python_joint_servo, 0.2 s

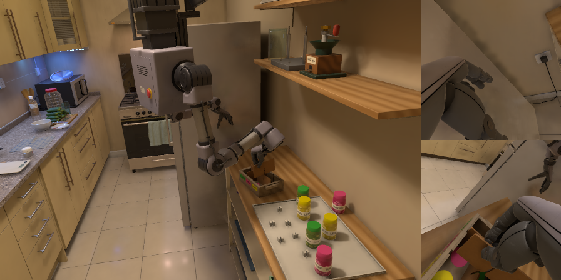R joints -3 8 112 51 -97 -78, 378 -184 1003, 10 9 -99, 2 100 9, 0, tips 15 40 123, 21 52 125, 5 50 125, -12 43 56, -28 40 51. L joints 21 19 73 22 -58 -7, 593 425 1005, 0 0 -100, -100 0 0, 96, tips 15 12 123, 26 -105 124, 5 -106 125, -16 -106 122, -40 -102 103. Torso joints 675. Base. Camera -487 -1196 1699, 47 80 -38, 85 -53 -6
right.servo_j([-0.047, 0.144, 1.953, 0.886, -1.692, -1.354])
right.gripper.move(0.000)
right.move_thumb(0.015, 0.040, 0.123)
right.move_index(0.021, 0.052, 0.125)
right.move_middle(0.005, 0.050, 0.125)
right.move_ring(-0.012, 0.043, 0.056)
right.move_little(-0.028, 0.040, 0.051)
left.servo_j([0.372, 0.339, 1.270, 0.386, -1.015, -0.116])
left.gripper.move(0.096)
left.move_thumb(0.015, 0.012, 0.123)
left.move_index(0.026, -0.105, 0.124)
left.move_middle(0.005, -0.106, 0.125)
left.move_ring(-0.016, -0.106, 0.122)
left.move_little(-0.040, -0.102, 0.103)
torso.move(0.675)
base.move(0.000, 0.000, 0.000)

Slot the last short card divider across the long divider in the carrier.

right.servo_j([-0.053, 0.138, 1.916, 0.875, -1.665, -1.389])
right.move_thumb(0.021, 0.076, 0.102)
right.move_index(0.019, 0.032, 0.114)
right.move_middle(0.005, 0.030, 0.112)
